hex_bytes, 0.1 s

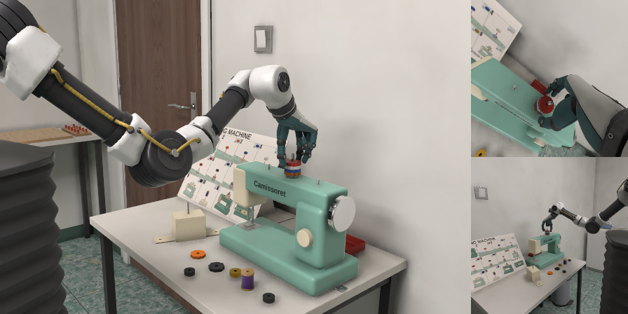R 143 280 1085, 0 100 0, 72 0 69, 55, tips 15 12 124, 24 82 126, 6 82 126, -10 40 66, -22 39 60. Base. Camera 559, 0 24 97, 100 -1 0

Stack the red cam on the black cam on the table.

8008008008008008007CF8008438008007C180080D7BF801800800800800800800800800800
